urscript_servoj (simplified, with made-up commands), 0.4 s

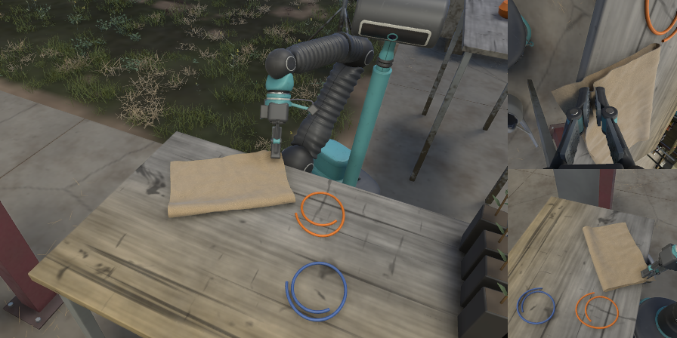R joints -4 -42 126 23 73 44, 274 103 30, 36 40 -84, 57 62 54, 7. Torso joints 155. Camera 823 641 662, -49 -56 -67, -77 64 3
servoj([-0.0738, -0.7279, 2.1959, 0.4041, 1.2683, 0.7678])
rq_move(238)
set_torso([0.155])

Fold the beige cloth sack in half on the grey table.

servoj([-0.0435, -0.7491, 2.2262, 0.4330, 1.2533, 0.7284])
rq_move(237)
